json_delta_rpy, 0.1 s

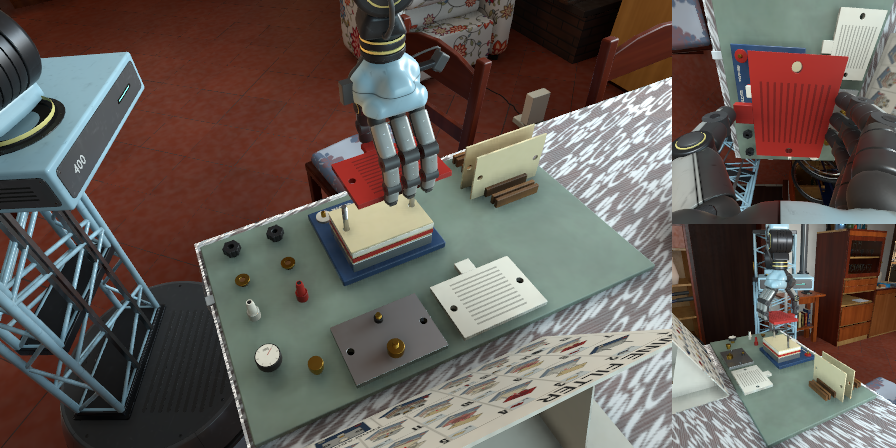R 651 -21 233, 1 -1 -100, 41 -91 1, 130, tips 0 -79 176, 30 75 178, 0 75 178, -30 75 179. Base. Camera 630 -607 709, -9 68 -73, 100 3 -9

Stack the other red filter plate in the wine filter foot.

{"arm": {"position": {"x": -10.9, "y": 1.2, "z": -8.1}, "grip": 0.75}}
